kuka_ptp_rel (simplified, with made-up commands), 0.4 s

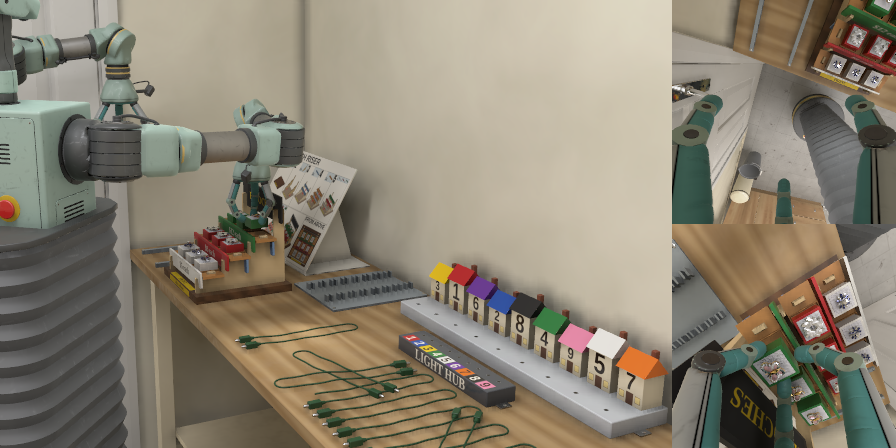R joints 86 40 -82 78 -131 115 109, 578 -281 170, -2 2 -100, 34 94 1, 41, tips 0 -31 147, 19 11 144, -27 16 147. L joints 111 7 -102 50 -108 119 -88, 614 70 340, 0 0 -100, 0 -100 0, 142, tips 0 82 147, 71 -41 147, -71 -41 147. Torso joints 442. Base. Camera -1372 -969 666, 94 23 -24, 24 -97 1

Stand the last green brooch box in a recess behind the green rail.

R: PTP_REL {A1 -1.36, A2 0.22, A3 0.74, A4 -0.39, A5 0.45, A6 -1.33, A7 -0.04}
R: GRIP(25.7)
